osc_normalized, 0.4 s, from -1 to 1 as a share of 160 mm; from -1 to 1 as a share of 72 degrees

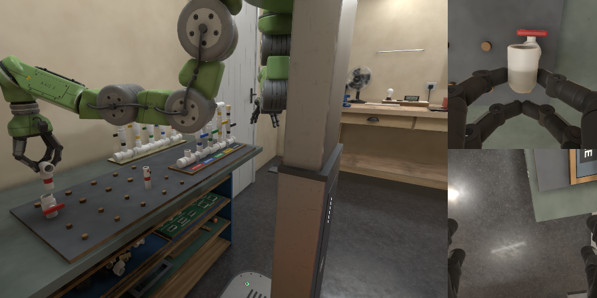R 263 -543 155, 0 0 -100, 99 -16 0, 126, tips 18 -74 147, 18 74 147, -18 74 147, -18 -74 147. L 559 404 173, 0 -1 -100, -1 100 -1, 22, tips 18 19 146, 18 -20 146, -18 -6 142, -18 6 142. Base. Camera -234 632 417, 52 -79 -31, -84 -54 -2

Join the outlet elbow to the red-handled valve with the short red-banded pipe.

[-0.001, 0.003, 0.003, 0.000, 0.000, 0.000, -1.00, 0.000, 0.000, 0.000, 0.000, 0.000, 0.000, 0.000, 0.000, 0.000, 0.000, 0.000, 0.000, -0.005, 0.076, -0.098, 0.000, 0.000, 0.000, 0.89, 0.000, 0.000, 0.000, 0.000, 0.000, 0.000, 0.000, 0.000, 0.000, 0.000, 0.000, 0.000, 0.000, 0.000, 0.000]
